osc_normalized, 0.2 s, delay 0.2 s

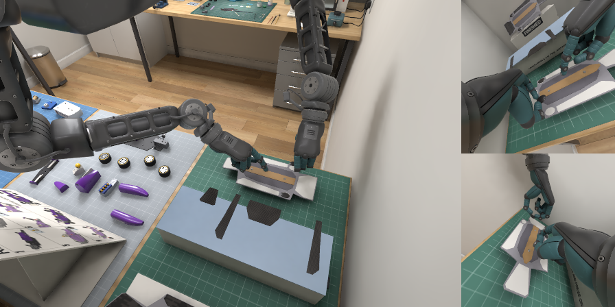R 318 -27 899, 21 0 -98, 98 -4 21, 0, tips 33 78 94, 29 110 122, 6 40 64, -10 38 58. L 462 30 911, 2 -3 -100, -12 99 -3, 0, tips 18 -36 106, 18 -59 107, 6 -44 68, -10 -41 61. Base. Camera 468 -461 1470, -27 62 -74, 92 38 -2

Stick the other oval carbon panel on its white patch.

[0.099, 0.115, -0.005, -0.003, 0.000, 0.039, 1.00, 0.000, 0.000, 0.000, 0.000, 0.000, 0.000, 0.000, 0.000, 0.000, 0.000, 0.000, 0.000, 0.004, 0.003, -0.039, 0.001, -0.013, -0.029, 1.00, 0.000, 0.000, 0.000, 0.000, 0.000, 0.000, 0.000, 0.000, 0.000, 0.000, 0.000, 0.000, 0.000, 0.000, 0.000]
